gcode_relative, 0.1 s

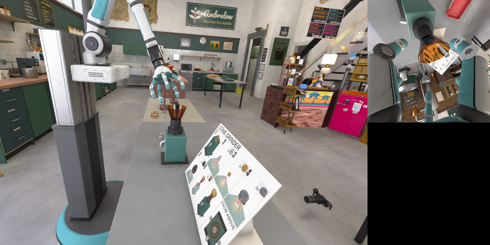R 455 -141 363, 35 -53 -77, 52 -58 63, 138, tips 0 -77 146, 73 -24 146, 45 62 146, -45 62 146, -72 -24 146. Base. Camera 497 -1013 521, 5 94 -33, 100 -3 6

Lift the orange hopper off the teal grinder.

G91 G1 X-0.4 Y5.5 Z-4.1 A0.8 B-0.5 C-0.9 S138.4
